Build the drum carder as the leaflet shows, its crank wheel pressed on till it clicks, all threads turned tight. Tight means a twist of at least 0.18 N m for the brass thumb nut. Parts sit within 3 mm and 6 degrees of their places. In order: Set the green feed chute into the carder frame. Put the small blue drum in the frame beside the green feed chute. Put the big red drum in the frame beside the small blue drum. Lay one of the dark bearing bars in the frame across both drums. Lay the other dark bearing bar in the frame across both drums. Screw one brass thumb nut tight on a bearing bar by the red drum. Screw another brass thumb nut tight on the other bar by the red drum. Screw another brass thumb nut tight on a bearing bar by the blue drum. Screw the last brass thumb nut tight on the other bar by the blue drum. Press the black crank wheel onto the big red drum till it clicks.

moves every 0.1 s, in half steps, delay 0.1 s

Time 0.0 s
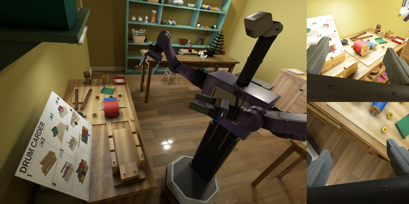C535 R502603481461590480416474547094e561613537 L551583376412507547547513587094e673556317

hold
B500500497
B500500489
B500500477
R500500502 B500500465
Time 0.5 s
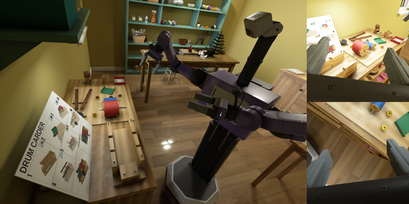C535 R503603483461590481417474549094e562613538 L550583378413507548549513586094e672556316

R500500504 B500500454
L498500504 B500500445
B500500437
R502500502 B500500431
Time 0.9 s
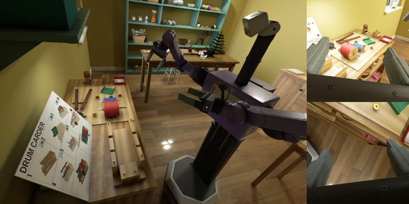C535 R511603503459590487425474561094e576613547 L543583391421507560561513578094e656556313

B500500426
B500500423
B500500422
B500500422
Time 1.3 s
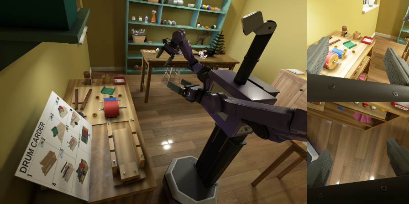C535 R531603530457590496440474576094e603613558 L536583414436507577577513563094e630556312

B500500423
B500500426
B500500432
B500500440
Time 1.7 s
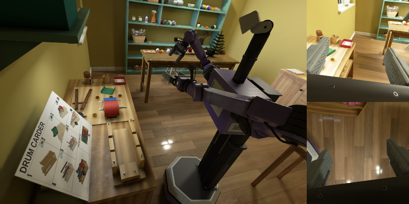C535 R555603551457590506459474587094e633613563 L535583437455507589589513544094e603556317

B500500448
B500500457
B500500468
R498500498 L500500498 B500500479
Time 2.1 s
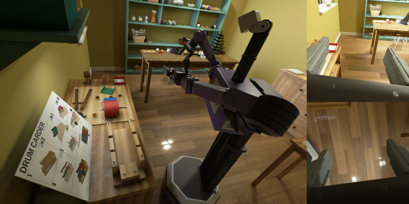C535 R574603562458590512472474593094e654613562 L537583453469507595594513530094e585555325

B500500490
R496500498 L500500496 B506500498
B517500501
B531500501
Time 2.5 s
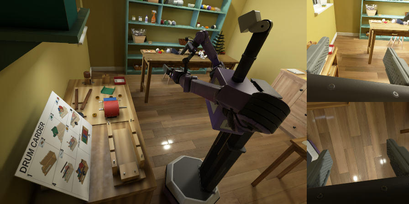C535 R577603564458590514475474593094e658613561 L537583455471507596595514528094e580556327

R488502500 B544500500
L486504502 B554500500
B560500500
B561500500
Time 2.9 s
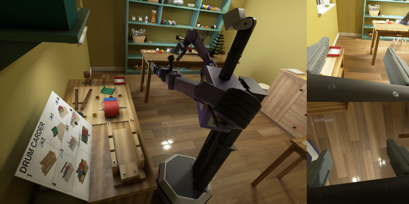C535 R556603567459590514475474593094e641613564 L516583458471507595595513528094e563556329

B559500500
B553500500
B544500500
B532500500
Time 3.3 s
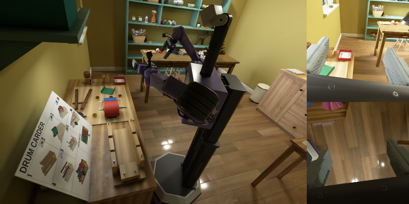C535 R531603570459590514475474593094e616613568 L491584461471507596595513528094e538556333

B518500500
B506500502
B500500509
B499500520
